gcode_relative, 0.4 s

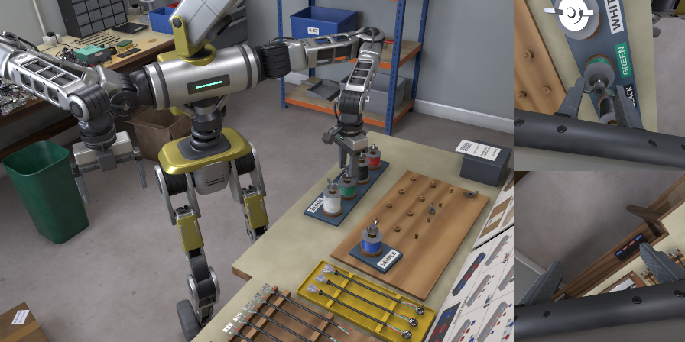R 352 -305 291, 0 0 -100, 0 100 0, 110. L 299 324 108, 0 -1 -100, -100 -2 0, 40. Base. Camera 1229 -304 868, -77 29 -56, 39 92 -7

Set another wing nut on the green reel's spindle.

T2 G91 G1 X0.0 Y0.1 Z-7.4 A0.0 B0.0 C0.0 S30.5
